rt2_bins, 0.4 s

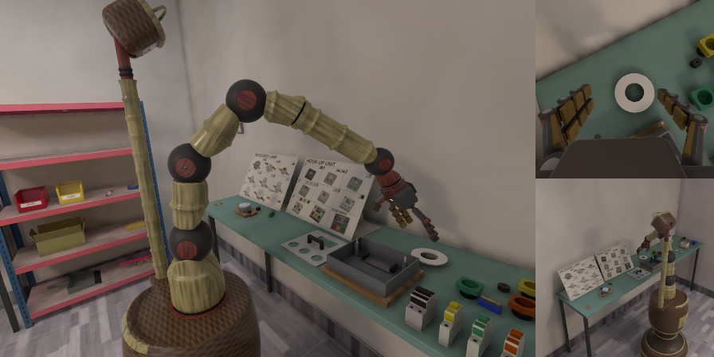R 645 -362 103, 47 -25 -85, -46 -89 1, 112. Base. Camera -177 -697 484, 57 79 -23, 80 -60 -7

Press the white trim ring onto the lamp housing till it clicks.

0 131 112 108 131 127 119 39 128 128 128
